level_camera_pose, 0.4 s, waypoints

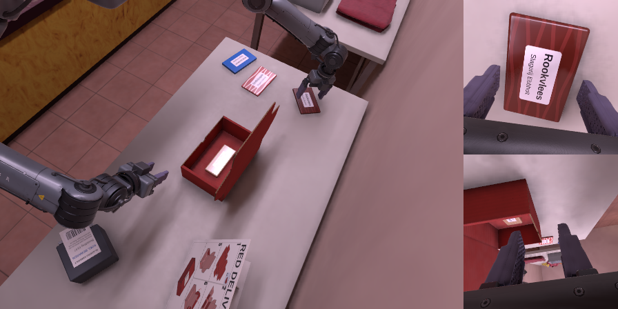R -155 773 361, 36 71 61, -86 0 51, 42. L 412 895 801, -13 99 -2, 98 13 15, 94. Base. Camera 1732, 8 87 48, 100 -9 0
R461693340536571561414500551042 L603724450487599498598513515094 B500500500

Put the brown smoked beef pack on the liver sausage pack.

L601729450499600500599501515094
